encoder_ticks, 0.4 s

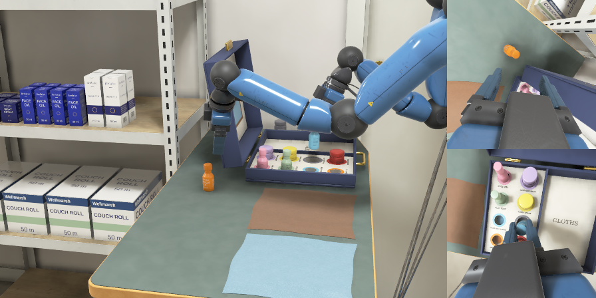R joints -11 -9 137 3 -102 -6, 425 -137 145, 43 14 -89, 32 -95 0, 22. L joints -4 36 78 24 -99 25, 672 89 163, 20 -41 -89, 20 -87 45, 82. Torso joints 717. Base. Camera 310 1544 661, 22 -92 -33, -97 -23 -2
1925,1948,3609,2086,890,1975,22,2007,2456,2934,2320,925,2330,82,717,0,0,2048

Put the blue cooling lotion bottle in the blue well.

1846,1967,3590,2074,891,2000,19,1965,2428,2959,2204,976,2209,82,717,0,0,2048
